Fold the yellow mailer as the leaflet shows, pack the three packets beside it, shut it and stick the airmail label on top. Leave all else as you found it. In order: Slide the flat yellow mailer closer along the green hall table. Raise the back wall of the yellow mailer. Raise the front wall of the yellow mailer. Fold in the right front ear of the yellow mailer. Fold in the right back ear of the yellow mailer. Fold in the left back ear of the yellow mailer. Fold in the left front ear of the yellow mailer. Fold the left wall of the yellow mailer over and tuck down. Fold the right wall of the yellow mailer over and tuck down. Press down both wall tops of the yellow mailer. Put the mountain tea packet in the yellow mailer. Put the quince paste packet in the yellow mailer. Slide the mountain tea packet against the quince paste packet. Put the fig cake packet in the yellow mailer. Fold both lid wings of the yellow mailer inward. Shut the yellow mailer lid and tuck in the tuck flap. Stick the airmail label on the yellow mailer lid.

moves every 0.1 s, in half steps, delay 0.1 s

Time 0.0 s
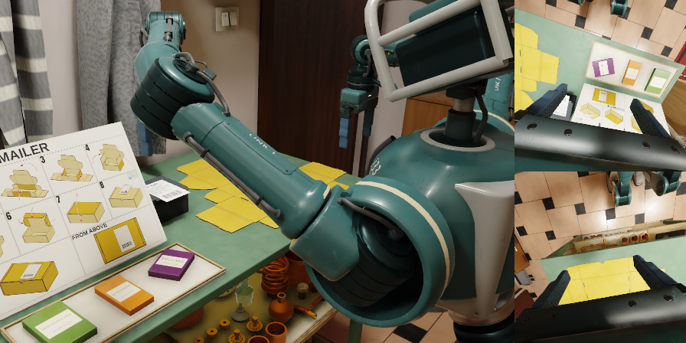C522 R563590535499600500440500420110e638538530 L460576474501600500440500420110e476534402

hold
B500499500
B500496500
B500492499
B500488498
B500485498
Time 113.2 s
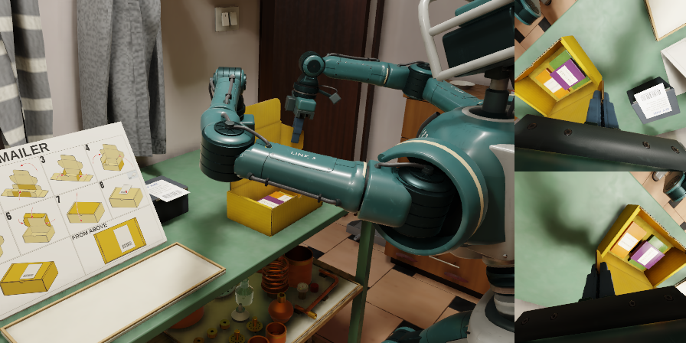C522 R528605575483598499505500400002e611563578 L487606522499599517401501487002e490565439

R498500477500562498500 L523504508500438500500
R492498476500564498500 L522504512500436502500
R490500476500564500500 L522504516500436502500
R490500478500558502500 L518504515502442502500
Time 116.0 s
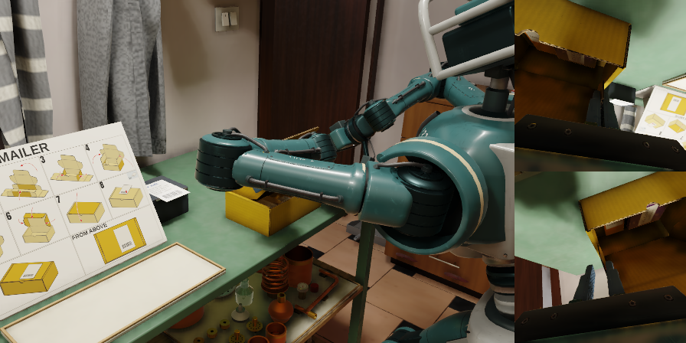C522 R543610558440568542434488426024e629562583 L502619520440564548440503420002e489568437

R537496543431498502503
R532494536426498503500
R520490526426498503500
R508488512429498502500
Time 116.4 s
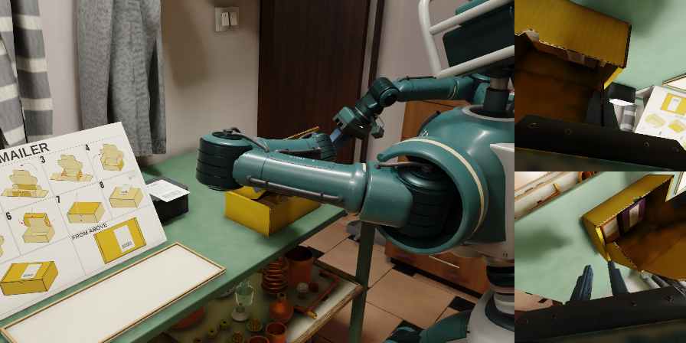C522 R550609566438578501436450441027e655567583 L502619520440564548440503420002e489568436

R498482498429498502505
R492476488426498503500
R489472484422498503503
R487470481420498502500
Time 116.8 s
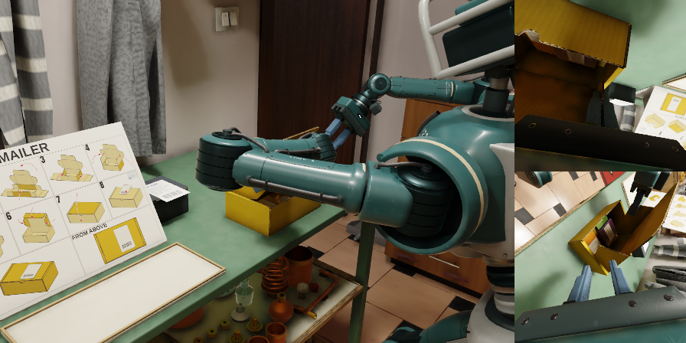C522 R549604566436565459439425476035e659572582 L502619520440564548440503420002e489568436

R485466481422496503503
R485466479426496503500
R485466479430498504503e480552500
R487470483439498501500e482560497
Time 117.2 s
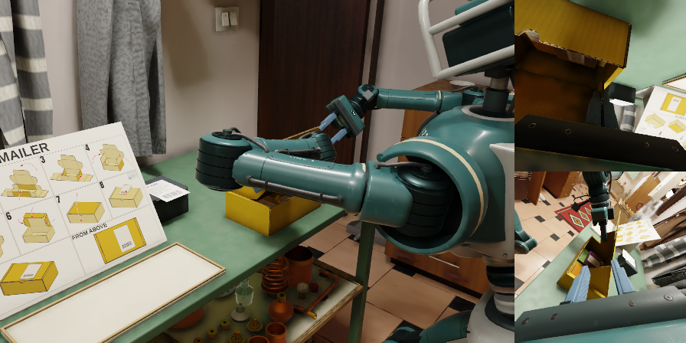C522 R546597562436530429441422521041e654579583 L502619520440564548440503420002e489568436

R488474486447498501503e485562493
R492480488461500501500e489554492
R495488493475500502500e491542492
Re497522495
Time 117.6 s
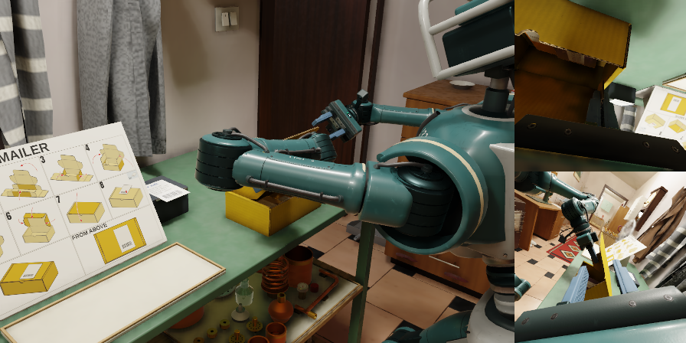C522 R544592559436503423442433546044e651592582 L502619520440564548440503420002e489568437

hold
R500500498500500500500
hold
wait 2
R490500488498500500500e492508499
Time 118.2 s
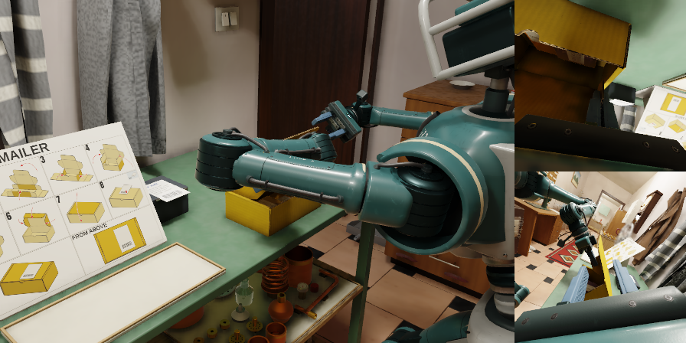C522 R543591559437500423442434548044e651595581 L502619520440564548440503420002e489568437

R478500476498502498500e485522495
R466502462499502496500e477530494
R461500455496504497500e471532493
R465500459496504497500e473532491
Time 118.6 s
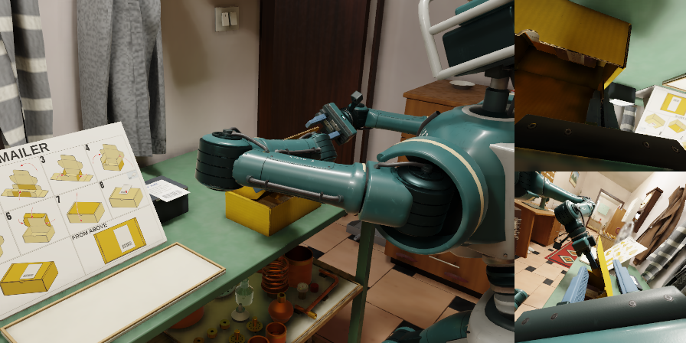C522 R538592553436500423441436549044e647599581 L502619520440564548440503420002e489568437

R475500471498502498460e477526492
R486500485500500500460
R497500495500500500460
R500500500500502500465
